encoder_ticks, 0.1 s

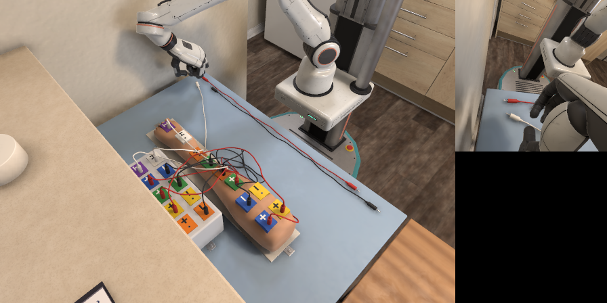R joints 32 32 78 -51 125 135, 472 -319 79, 5 -15 -99, -88 46 -11, 7, tips 24 46 154, 25 88 157, 9 62 105, -14 57 94, -30 56 84. Torso joints 361. Base. Camera 1013 553 860, -39 -48 -79, -74 67 -3
2407,2408,2937,1466,3473,3588,7,24,46,154,25,88,157,9,62,105,-14,57,94,-30,56,84,361,0,0,2048

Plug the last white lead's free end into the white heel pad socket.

2380,2476,2925,1376,3492,3620,8,24,46,155,25,88,157,9,62,105,-14,57,94,-30,55,84,361,0,0,2048
